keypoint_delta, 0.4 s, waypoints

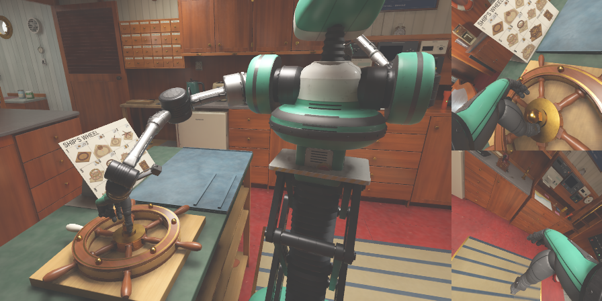R 549 87 1368, 0 100 0, 42 0 91, 96, tips 15 -12 123, 21 106 124, 4 106 125, -13 107 122, -28 104 102. L -316 464 679, 1 100 1, 69 0 -72, 68, tips 16 -3 124, 24 -87 126, 6 -87 126, -10 -41 65, -21 -39 59. Base. Camera 558, -1 34 94, 100 2 0

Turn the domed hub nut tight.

R500500499 L476500515496501504504500497t499494500i500500500m500500500r500500500l500500500 B500500500
